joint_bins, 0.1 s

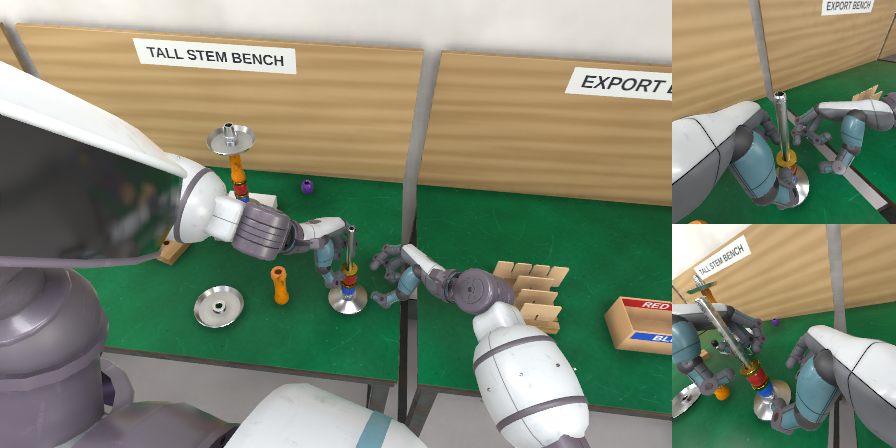R joints 42 42 -35 104 84 -47 16, 624 -76 72, -28 71 -64, 93 37 0, 37, tips 22 18 143, 22 98 144, 9 54 93. L joints 95 44 -102 124 21 -57 112, 606 -16 113, 3 -45 -90, -100 -2 -2, 28, tips 24 -25 133, 25 -92 135, 9 -54 93. Torso joints 483. Base. Camera 56 -215 865, 64 26 -73, 39 -92 1

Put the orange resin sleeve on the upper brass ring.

128 128 128 128 128 128 128 81 128 128 128 128 128 128 128 128 128 132 135 126 132 131 132 126 61 128 128 128 128 128 128 128 128 128 128 128 128 128
